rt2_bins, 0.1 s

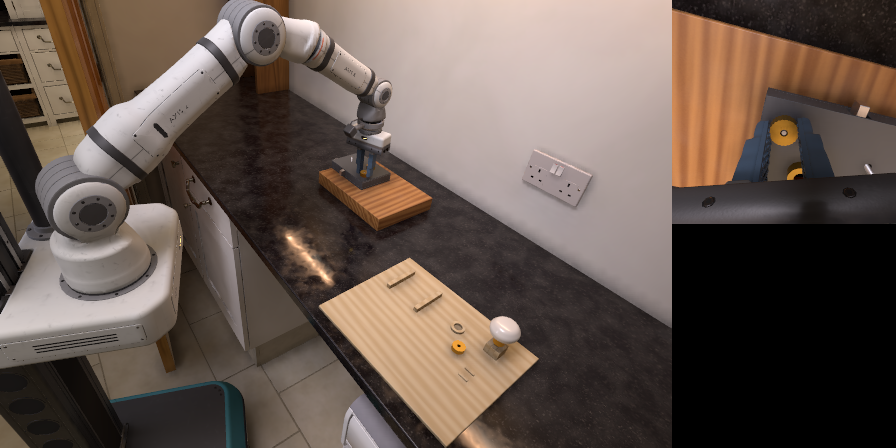R 662 292 89, 0 -1 -100, -64 77 0, 22. Base. Camera 306 -626 631, 24 76 -60, 97 -25 7

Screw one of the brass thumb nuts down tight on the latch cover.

0 128 128 128 128 128 128 217 128 128 128
